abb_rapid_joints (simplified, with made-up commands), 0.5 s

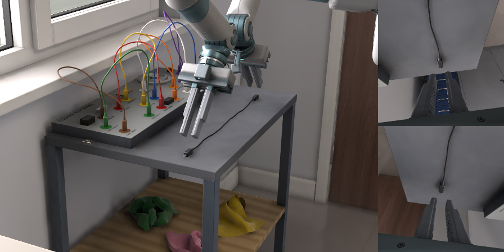R joints 92 15 -122 108 84 -100 5, 500 -202 837, 0 -66 -75, 100 0 0, 19. L joints 96 18 -128 111 84 -95 4, 504 240 836, 1 65 -76, -100 1 -1, 19. Torso joints 698. Base. Camera -82 1503 1394, 39 -84 -36, -90 -43 1
T_ROB_R: MoveAbsJ [91.9,14.6,-122.2,108.4,84.5,-100.4,5.4], v10, fine, tool0;
T_ROB_R: g_MoveTo 18.9;
T_ROB_L: MoveAbsJ [95.9,17.5,-128.2,111.2,83.6,-94.7,3.7], v10, fine, tool0;
T_ROB_L: g_MoveTo 18.9;
Set_torso [698.1];
Set_base [0.0,0.0,0.0];

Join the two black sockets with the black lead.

T_ROB_R: MoveAbsJ [88.1,13.6,-123.7,105.6,81.8,-98.9,6.0], v80, fine, tool0;
T_ROB_L: MoveAbsJ [91.9,16.4,-129.7,108.6,80.4,-93.5,4.3], v80, fine, tool0;
Set_base [-0.1,0.2,0.0];
